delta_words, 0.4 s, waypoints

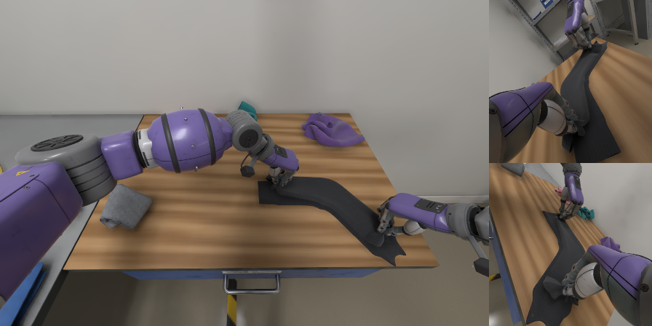R 341 461 183, 0 100 0, -55 0 83, 0, tips 15 38 126, 23 50 126, 3 49 124, -13 47 122. L 101 463 321, 0 100 5, -99 1 -10, 0, tips 14 -39 125, 22 -51 126, 4 -52 126, -13 -47 122. Base. Head 0 50. Camera 1303, 0 77 64, 100 0 0

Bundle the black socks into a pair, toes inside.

R left 14 down 19 near 24 tipaway 0t503534484i495482492m501493496r500501500 L left 14 down 19 near 24 tipnear 1t505467485i497517492m501510495r500499500 B499500500 E500499
